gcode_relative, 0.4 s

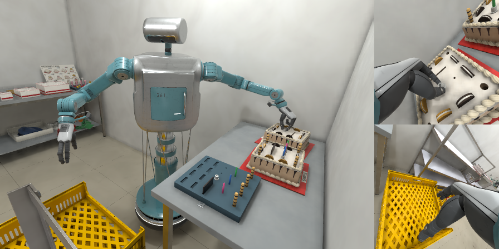R 325 -465 34, 0 0 -100, 100 0 0, 96, tips 15 -12 123, 21 106 124, 4 106 125. L 220 726 75, 0 0 -100, -82 -57 0, 3, tips 17 -33 124, 16 -58 126, 6 -44 66. Base. Camera 1135 -107 506, -90 20 -38, 19 98 5

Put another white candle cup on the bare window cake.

T2 G91 G1 X-0.2 Y-0.9 Z-1.3 A0.0 B0.0 C0.0 S0.1
T2 M100 (middle) 0.0 0.5 1.2
